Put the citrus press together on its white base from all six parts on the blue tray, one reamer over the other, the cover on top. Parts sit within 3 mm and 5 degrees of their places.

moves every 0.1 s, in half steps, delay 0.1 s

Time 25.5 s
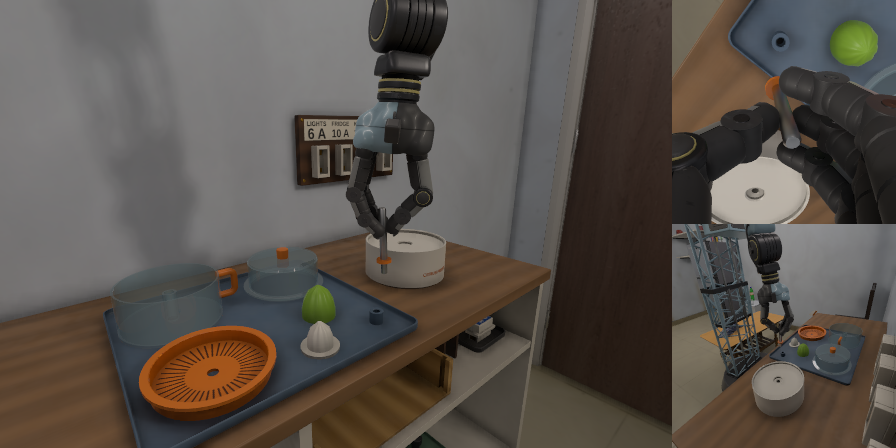C515 R523530392491600503403491523007t500485675i530505676m500515679r470506676e542352358

R542462602500500504500
R542470605500500504500e568514498
R543482607501500506500e561530502
R544490609e556542505
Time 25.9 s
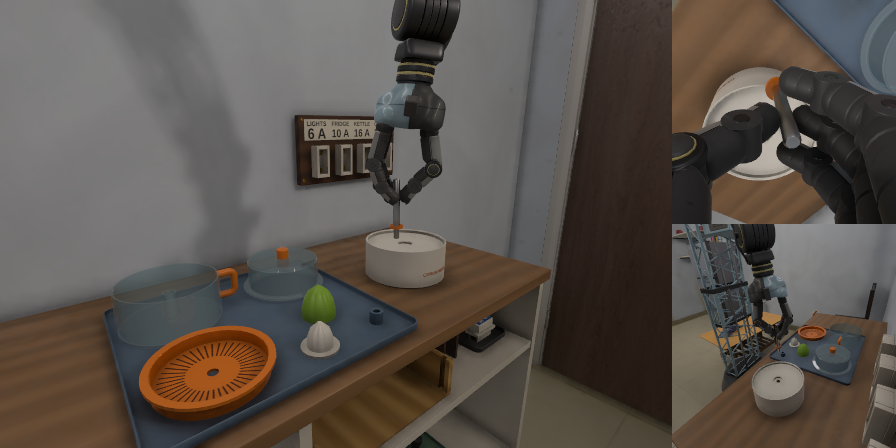C515 R532525413488599502403488523007t500485675i530505676m500515679r470506676e556354358

R539508597502500503500e548554507
R534524580502502503500e535562510
R521536553502502503500
R511538528t500507498m500488496
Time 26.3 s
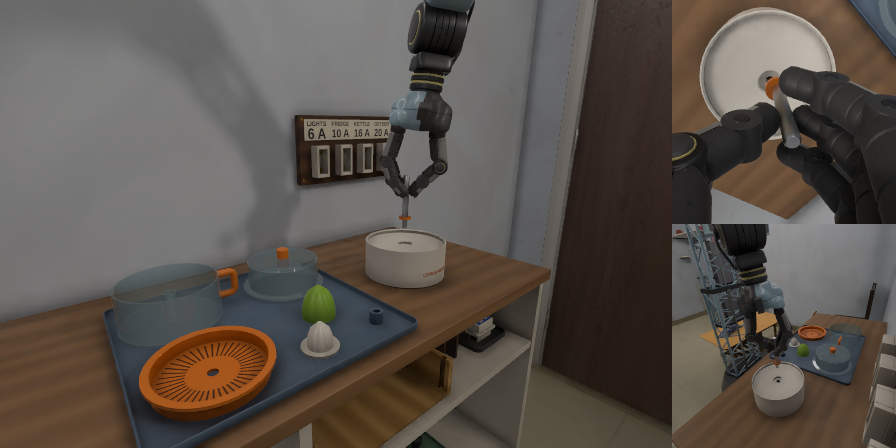C515 R537529427486599502404486524007t500485675i530505676m500515679r470506676e564366360

R503528510
hold
hold
Ri500499500m500487495r500499500
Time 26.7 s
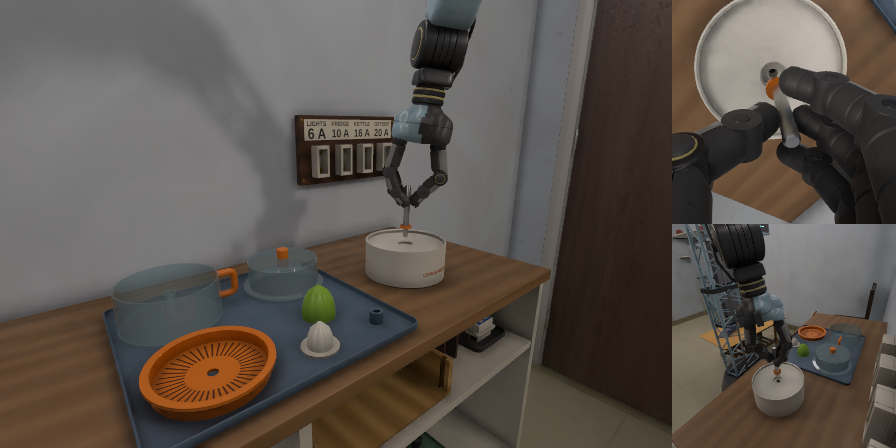C515 R538532428486599503404485524007t500485675i530505676m500515679r470506676e564370361

hold
hold
R499504498502500499500
R498508497
R498512497
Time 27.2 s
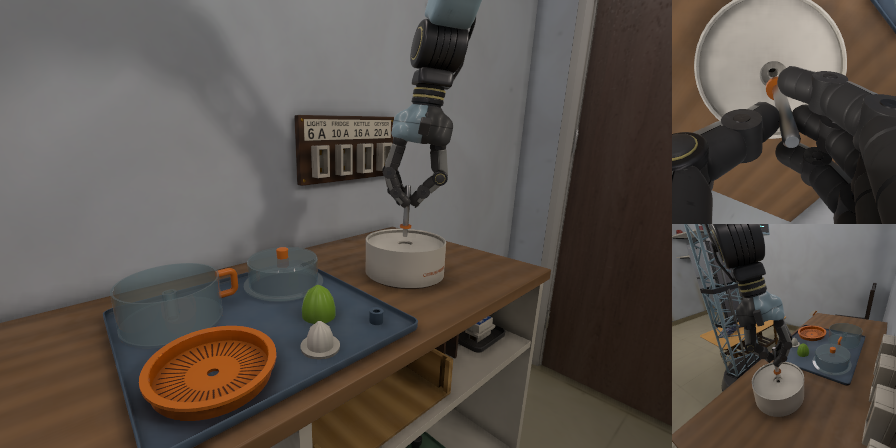C515 R538533428486599504404486523007t500485675i530504676m500515679r470505676e563370361

R499512498
R500512500
R500510500
R500510500
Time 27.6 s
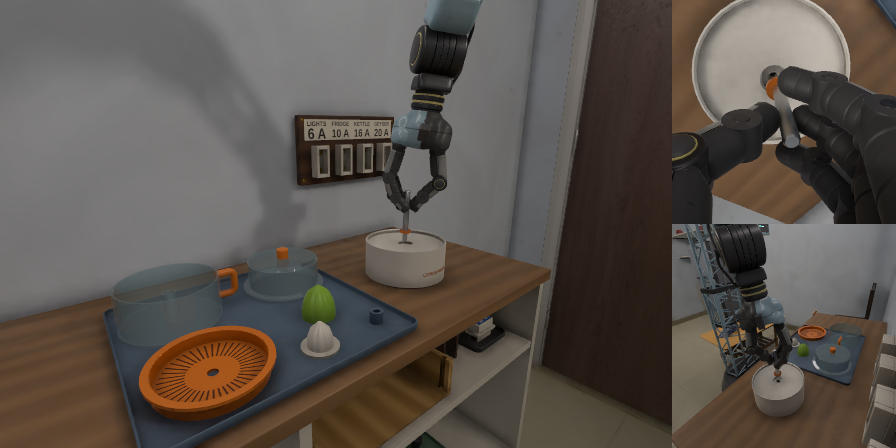C515 R538535428486599504404486523007t500485675i530504676m500515679r470505676e563372361

R500510500m500486495
R500512500
R499512498
R499512498
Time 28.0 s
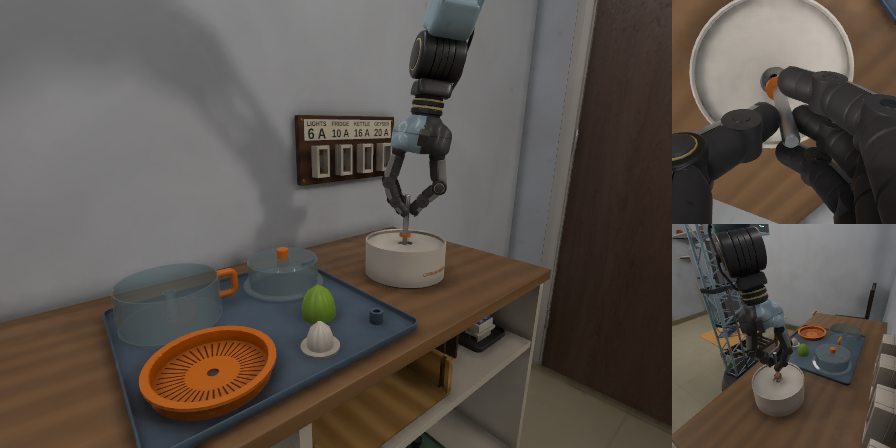C515 R538538428486599504404486523006t500485675i530504676m500515679r470505676e563374362

R500512500
R500512500
R500512500
R500510500
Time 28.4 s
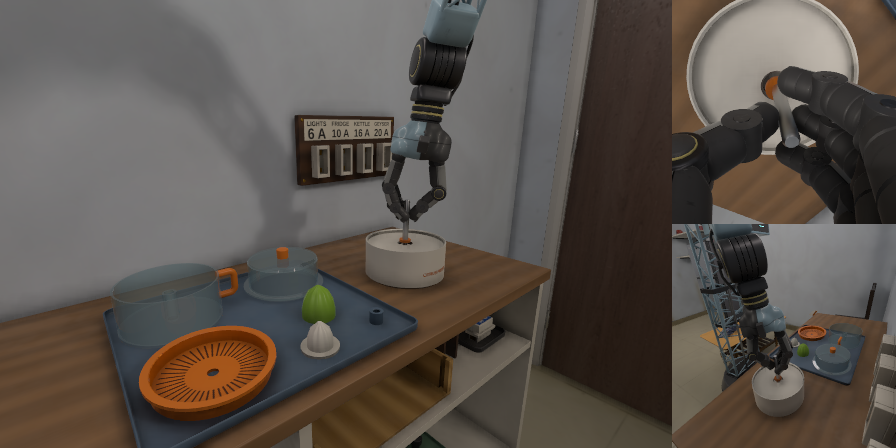C515 R538540428486599504404486523006t500485675i530504676m500515679r470505676e563377362

R500512500
hold
R499504498
Rt500507498m500486494
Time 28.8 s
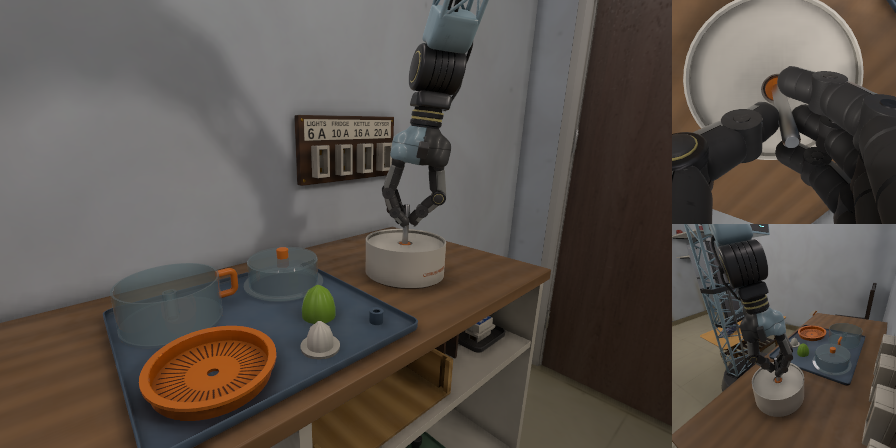C515 R538542428486599504404486523006t500485675i530504676m500515679r470505676e563378362

hold
hold
R500502500t500506498i500501500m500489495r500501500
Rt500490503i500520506m500506501r500519506
Rt500455507i500553508m500537505r500552508
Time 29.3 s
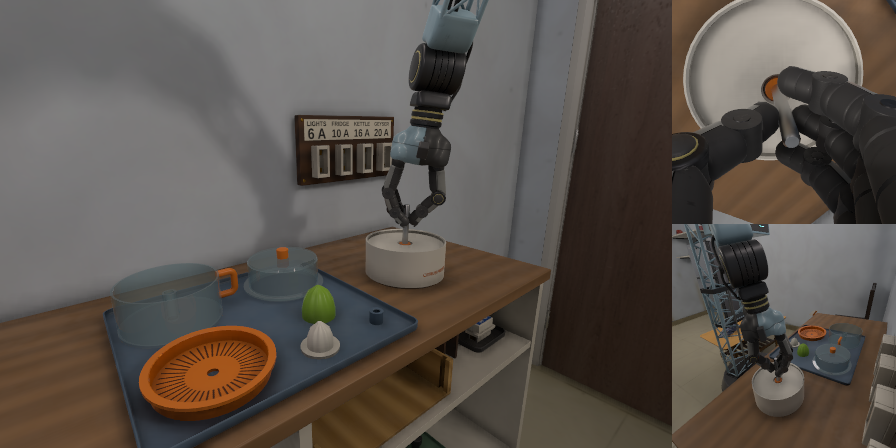C515 R538542428486599504404486523008t500484676i530508677m500516679r470508677e563378362

Rt500419496i500584499m500584493r500583499
Rt500409480i500592481m500588485r500592481
Rt500431475i500560481r500561481
Rt500466483i500531485m500528486r500531485
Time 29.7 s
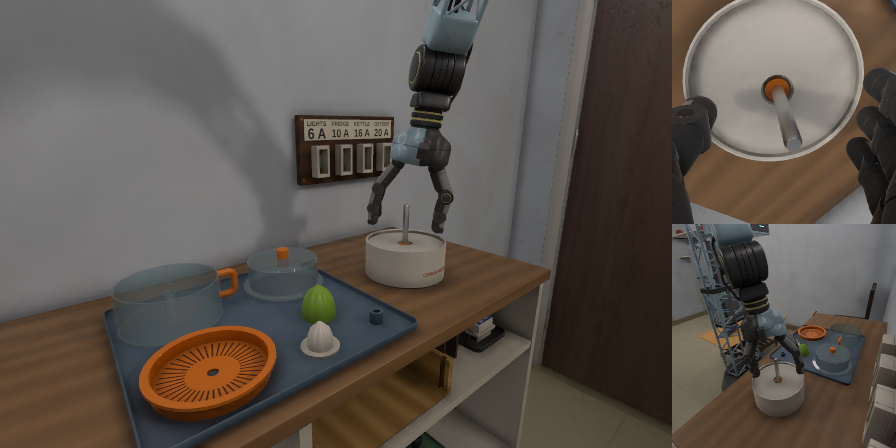C515 R538543428486599504404486523152t500408674i530595675m500595675r470594675e563378362

Rt500482488i500515489m500515489r500515489
Ri500510492m500510492r500510492
Rr500507495
Ri500503498
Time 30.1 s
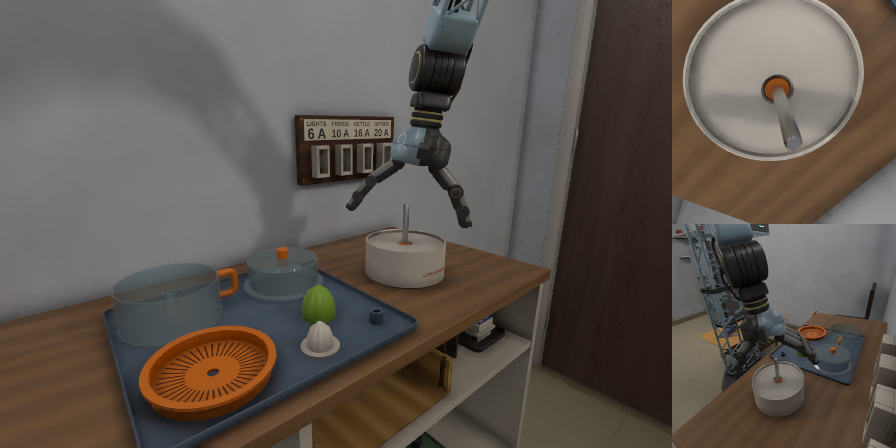C515 R538542428486599504404486523152t500383658i530617661m500617661r470618661e563378362

Rt500498497
R499494498t500505504i500497501m500497501r500497501
R496478498t500508507i500492504m500494503r500493503
R487464494499500498500t500511509i500490506m500491506r500490505
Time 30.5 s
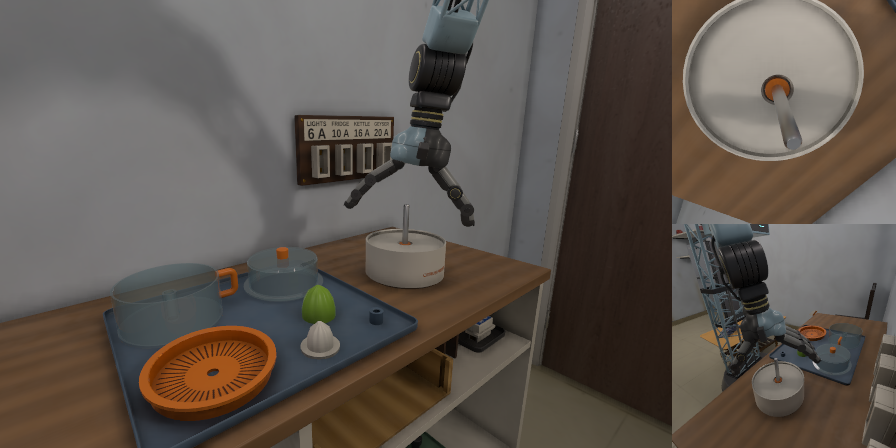C515 R537542428486599504404486523152t500383658i530616661m500615662r470617661e563377362

R457458481t500511509i500490507m500490507r500490507
R426464467t500511509i500489509m500489509r500489509
R404476456t500504503i500490507m500495504r500490508
R396486451499500498500t500505503i500495503m500495503r500495503
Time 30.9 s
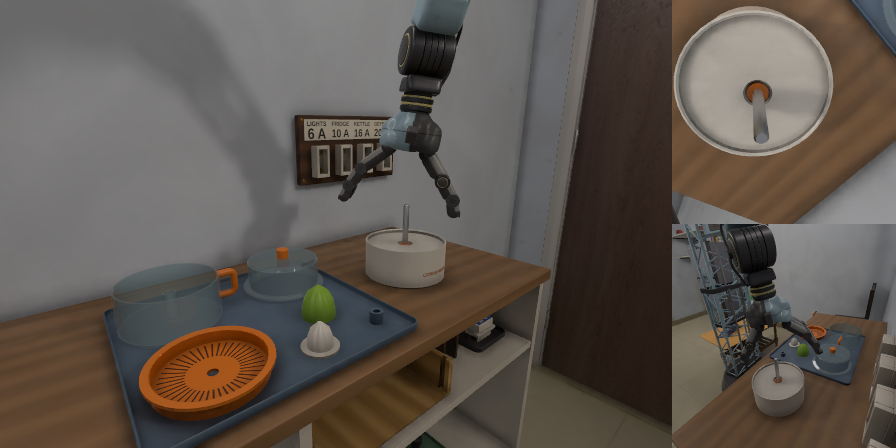C515 R527534423487599504404486524152t500394668i530604670m500604670r470605669e554367362

R392494449498498497500t500504503m500498501r500498501
R391498450497498495500t500506503i500499500m500497501r500499500
R391500450499500494500t500501501i500500501m500499501r500499501
R392504451499500494500t500501500i500499501m500498501r500498501
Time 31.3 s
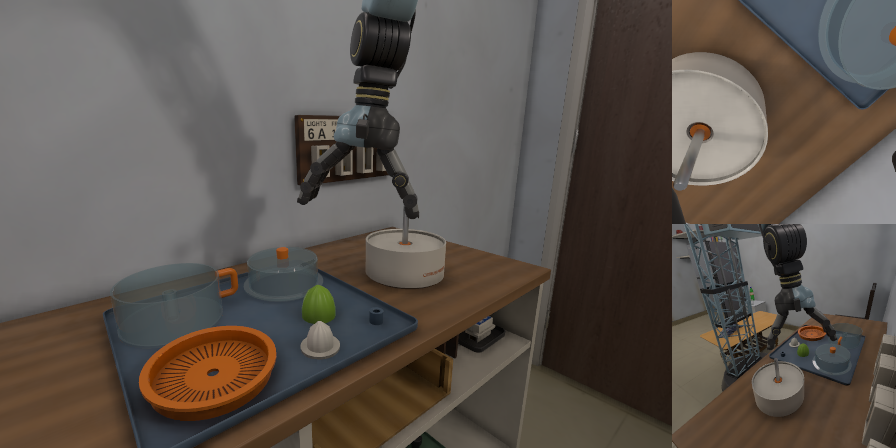C515 R506533413489599503403489523152t500399671i530600672m500600672r470601672e533362361

R392508449i500499501m500499501r500498501
R393508450497500495500
R392510449497500495500
R391512450499500494500
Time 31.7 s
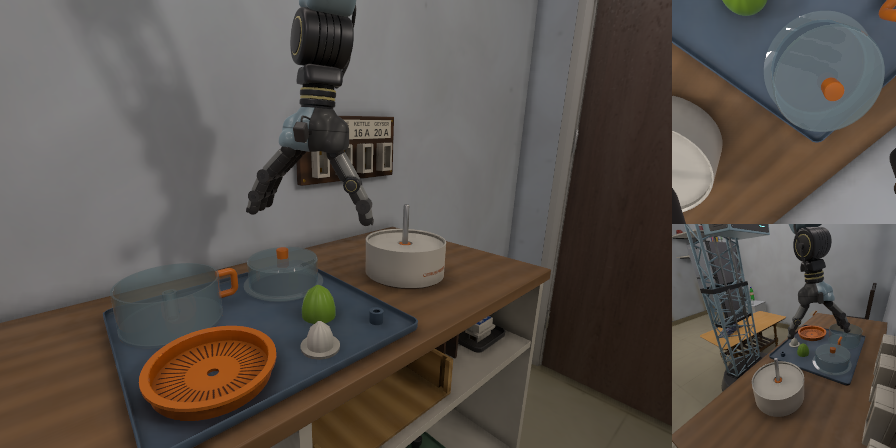C515 R484535403493600502403493524152t500399671i530600673m500599673r470599673e511361358

R392514449499500494500
R393516450
R393518450498498497500
R396522451499498494500
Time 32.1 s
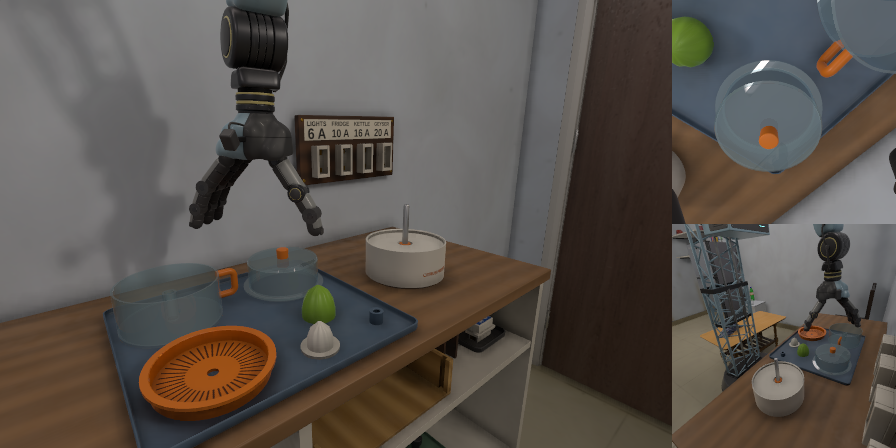C515 R462538393496600501403496524152t500399671i530599673m500599673r470599673e490364352

R397524453
R399528452500500496500
R413530460
R428530467499500498500
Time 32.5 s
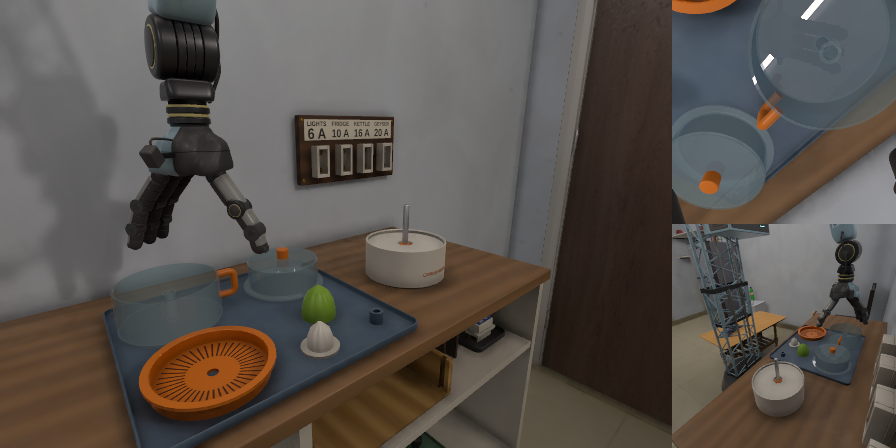C515 R439544383500600500403500523152t500399671i530599673m500599673r470599673e471370343

R453530478
R471524486
R490514494
hold
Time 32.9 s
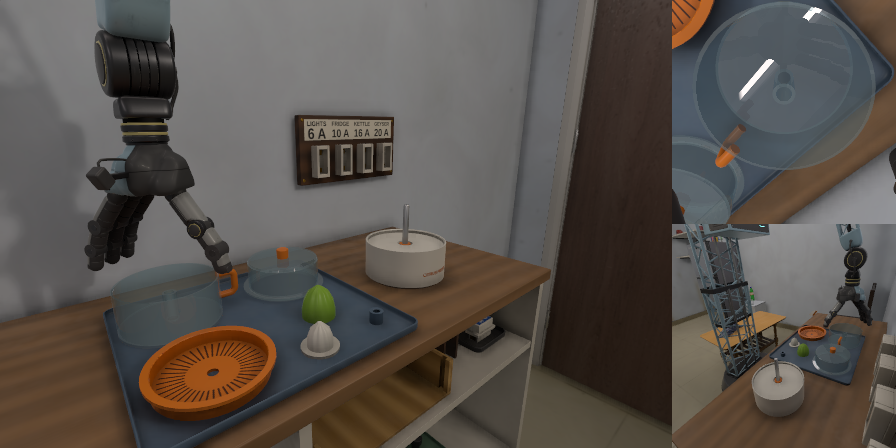C515 R432549380500600500403501524152t500399671i530599673m500599673r470599673e466376341

hold
R503502501
R503514505
R504526507
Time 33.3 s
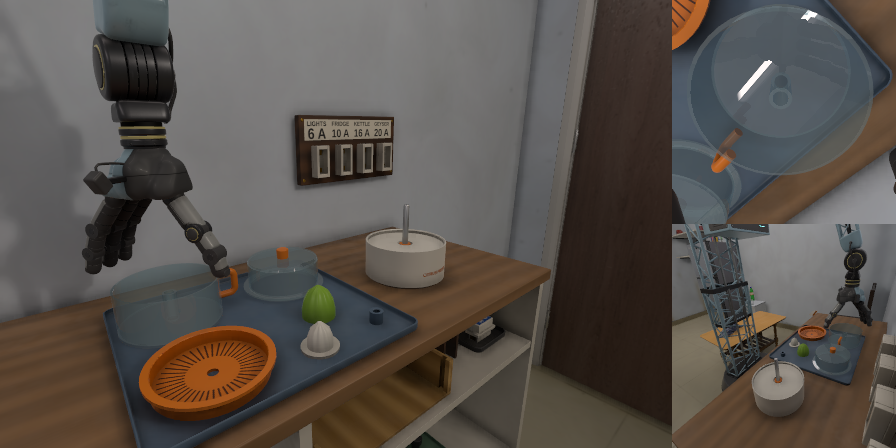C515 R432550380500600500403500523152t500399671i530599673m500599673r470599673e466377341

R503536505
R502540503
R501534502
R500524500
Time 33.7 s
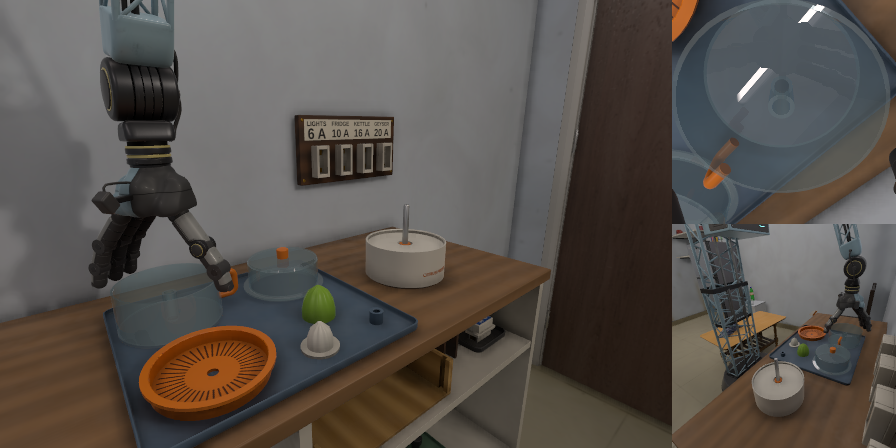C515 R433557381500600500403500523152t500399671i530599673m500599673r470599673e466384342

R500512500
hold
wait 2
Rt500501501i500497502m500497502r500499501
Rt500505503i500493504m500494504r500495503
